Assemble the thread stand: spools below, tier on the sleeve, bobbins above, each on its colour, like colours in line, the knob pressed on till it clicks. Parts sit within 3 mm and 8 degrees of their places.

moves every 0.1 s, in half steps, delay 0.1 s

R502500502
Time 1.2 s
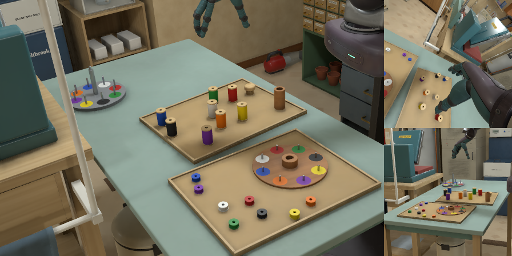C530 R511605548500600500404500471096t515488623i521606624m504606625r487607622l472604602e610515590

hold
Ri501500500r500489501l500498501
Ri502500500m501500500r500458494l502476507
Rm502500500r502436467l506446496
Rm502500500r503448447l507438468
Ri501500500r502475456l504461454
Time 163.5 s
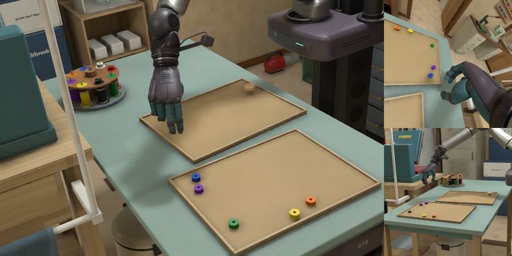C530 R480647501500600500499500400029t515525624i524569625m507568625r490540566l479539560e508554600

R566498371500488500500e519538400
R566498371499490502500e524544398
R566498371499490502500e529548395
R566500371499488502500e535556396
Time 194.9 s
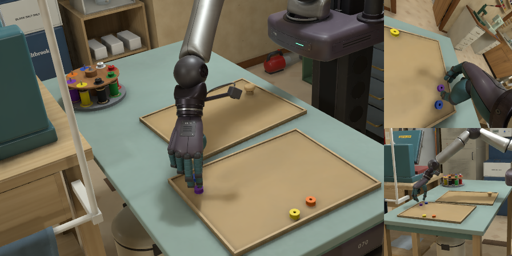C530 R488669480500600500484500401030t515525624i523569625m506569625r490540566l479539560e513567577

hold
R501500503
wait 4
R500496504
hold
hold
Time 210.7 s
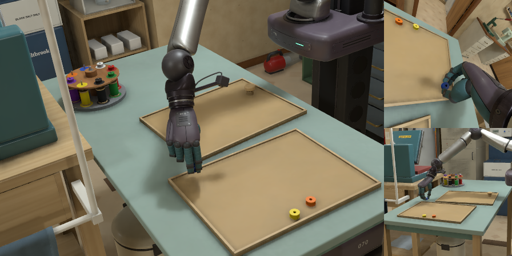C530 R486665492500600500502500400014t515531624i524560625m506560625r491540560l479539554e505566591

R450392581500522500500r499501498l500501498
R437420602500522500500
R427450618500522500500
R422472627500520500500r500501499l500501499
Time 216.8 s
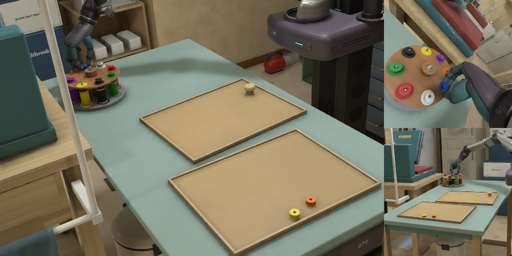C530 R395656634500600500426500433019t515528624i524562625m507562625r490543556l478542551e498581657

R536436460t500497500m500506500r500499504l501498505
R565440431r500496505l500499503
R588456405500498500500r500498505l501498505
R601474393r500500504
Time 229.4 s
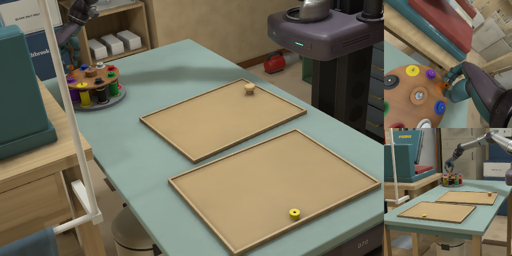C530 R387651624500600500413500450015t513532624i524561625m506562625r490543556l478541551e495578644

Ri499495499
R503498499t501509498m500495498
Rt501510497
hold
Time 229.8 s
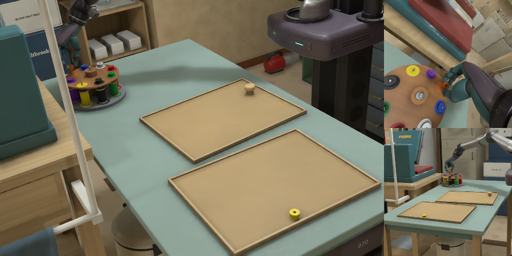C530 R387651624500600500413500450014t514532624i524561625m506561625r490543556l478541551e495578644

R503500499i498494498
R503502499t501510497
R503508499t501511497m500494498
R503510499i499494498
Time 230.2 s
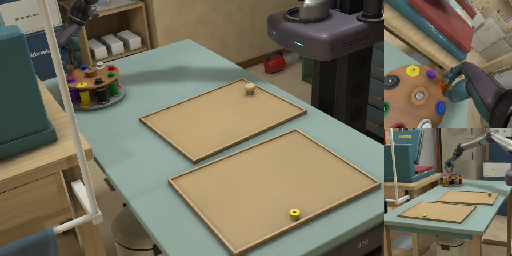C530 R387651624500600500413500450014t514532624i524561625m506561625r490543556l478541551e495578644

R503512499
R504514500
R504514501
R504514501
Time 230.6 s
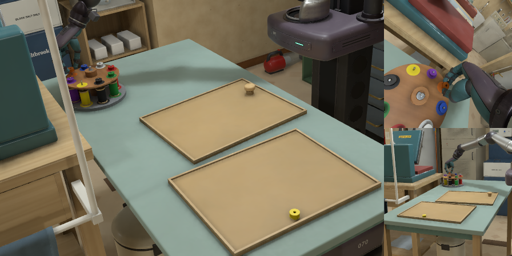C530 R387654624500600500413500450014t514532624i524561625m506561625r490543556l478541551e495580644

R502512501
R503510499
hold
hold
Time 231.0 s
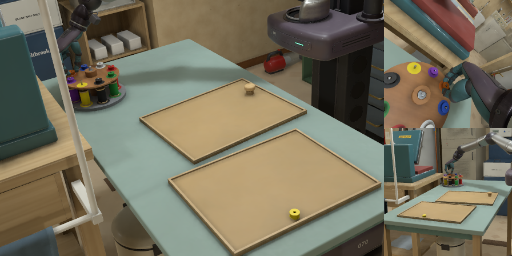C530 R387656624500600500413500450014t514532624i524561625m506561625r490543556l478541551e494581644

hold
hold
Rt501506499i500497499m500497499
R502496501t499500500i500499500m500499500
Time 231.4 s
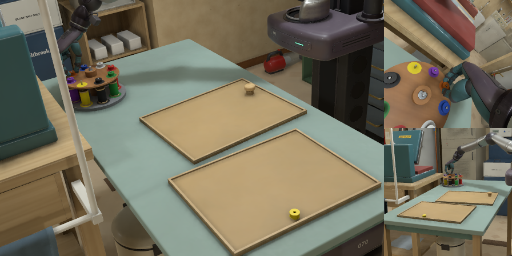C530 R387656624500600500413500450014t514532624i524561625m506561625r490543556l478541551e494581644

Rt500498500i500502500m500502500
R503492499t500496500i500505500m500504500
R507474494t501494500i500507500m500507500r500499502l500499501
R514452486m500507500r500500504l500498505
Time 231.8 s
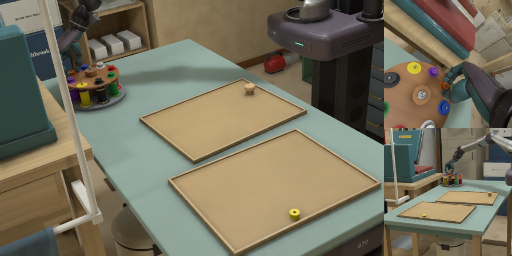C530 R387656624500600500413500450021t514529624i524564625m506564625r490543556l478541551e494581644

R540442457t501497500m500504500r500499503
R566450429r500498506
R590468404500502500500r500498505
R599482392r500500503l501500502
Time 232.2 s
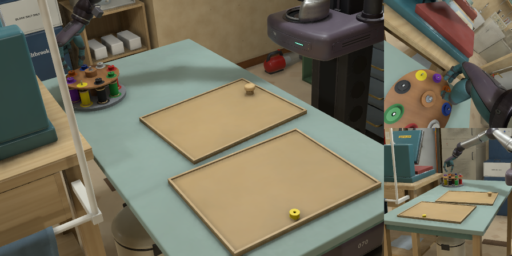C530 R395648615500600500413500450029t515525624i524569625m506569625r490540563l478539556e500565643

R603492387r500500502
R603496387500502500500r500500502
R605498388l500500502
R604498390
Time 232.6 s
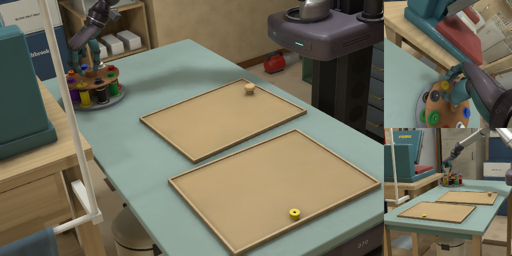C530 R411647597499600500413499451029t515525624i524569625m506569625r490541565l479539558e507551635

R602498389l500500502
R602498389501502498500
R601498386
R602498389500502500500
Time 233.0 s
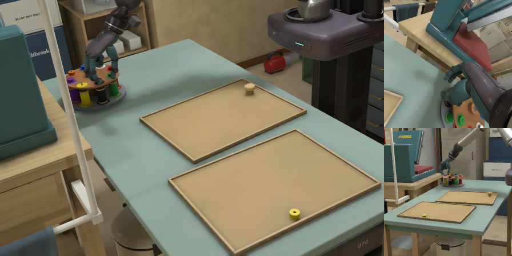C530 R425647581500600500412500452029t515525624i524569625m506569625r490541566l479539559e512543626

R602498389500502500500
R601498391
R600498388500502500500
R600498388
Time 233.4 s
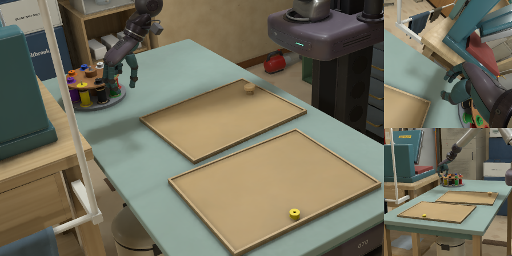C530 R441647563500600500412500453029t515525624i524569625m506569625r490541566l479539559e521536610

R600498388500502500500
R600498390
R601498391
R600498388500502500500
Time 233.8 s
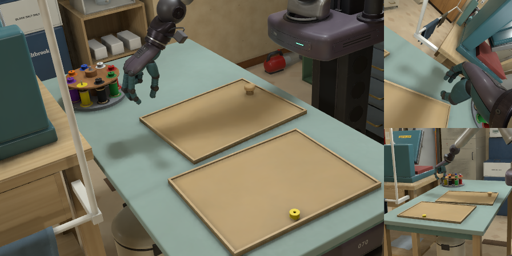C530 R459647542500600500411500454029t515525624i524569625m506569625r490541566l479539559e537533589

R602498389
R600498388
R602498389500502500500
R602498389
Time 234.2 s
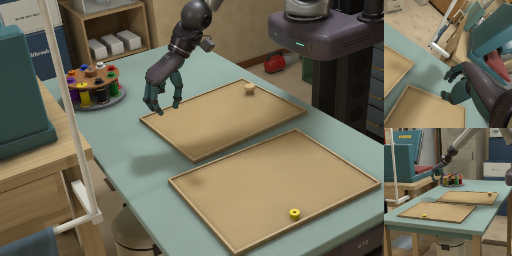C530 R473647527500600500411500455029t515525624i524569625m506569625r490541566l479539559e549534578

R602498389
R602498389
R600498390500502500500
R600498390
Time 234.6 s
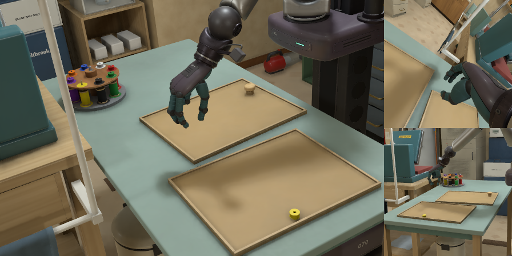C530 R489647508500600500410500455029t515525624i524569625m506569625r490541566l479539559e565538566

R600498390
R601498391
R601498391500502500500
R601498391
